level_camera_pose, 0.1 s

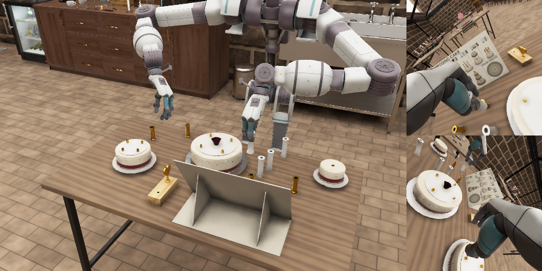R -205 752 1493, -22 96 -16, 56 -1 -83, 62, tips 21 17 153, 30 98 154, 6 99 155. L 183 753 1280, 1 100 0, 37 -1 93, 11, tips 21 -41 153, 29 -69 154, 6 -75 154. Base. Camera 1750, -1 51 86, 100 1 0
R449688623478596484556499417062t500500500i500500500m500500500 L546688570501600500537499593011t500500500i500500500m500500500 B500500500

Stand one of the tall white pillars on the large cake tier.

L534689578501600500539499592000t501489497i500506498m500506498
